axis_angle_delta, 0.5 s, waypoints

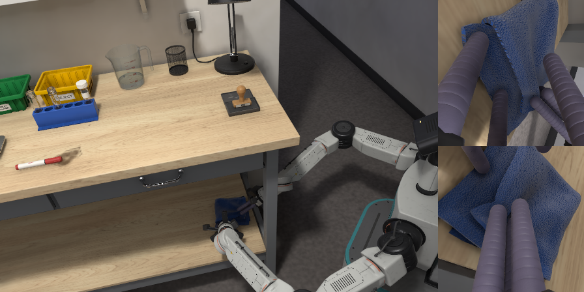R 726 198 289, 61 50 -61, 48 39 79, 8. L 761 277 278, 52 -67 -52, 32 -42 85, 64. Camera 97 1112 1605, 48 -61 -64, -83 -56 -9

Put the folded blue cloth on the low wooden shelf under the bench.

right position: -0.8 0.3 0.0; rotation: -0.05 0.03 1.00 3.5; gripper: 0.0
left position: 0.0 0.0 -0.3; rotation: 0.06 1.00 0.02 0.5; gripper: 6.4
